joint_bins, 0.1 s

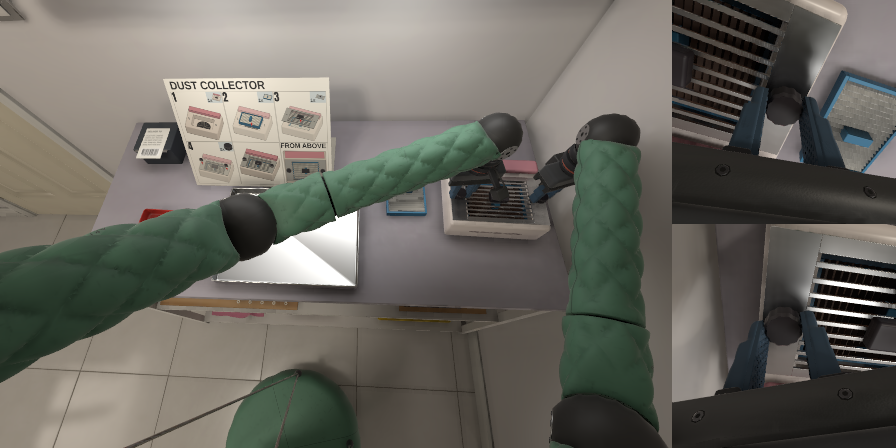R joints 41 18 -25 61 29 -94 -33, 941 -308 100, 0 0 -100, -71 71 0, 29. L joints 44 -2 -49 61 30 -94 74, 860 -130 98, 0 0 -100, -53 85 0, 28. Torso joints 931. Base. Camera 383 -77 775, 34 25 -91, 49 -87 -6

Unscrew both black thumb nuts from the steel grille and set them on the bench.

130 132 119 127 135 131 88 0 124 124 138 128 118 126 168 0 128 128 128 128
